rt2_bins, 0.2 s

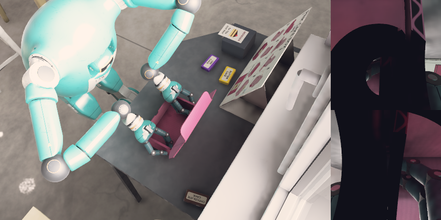R 548 -170 35, 77 -3 -63, -1 100 -5, 10, tips 0 -12 143, 12 16 145, -12 13 146. L 542 39 27, 78 2 -63, 0 100 2, 4, tips 0 11 145, 12 -10 146, -12 -10 146. Base. Camera 916 -529 1185, -35 38 -86, 84 53 -11

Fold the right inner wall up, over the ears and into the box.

0 127 130 131 134 115 128 255 128 123 130 128 131 129 128 132 130 128 128 128 128 128 128 255 128 128 128 128 128 128 128 128 128 128 128 128
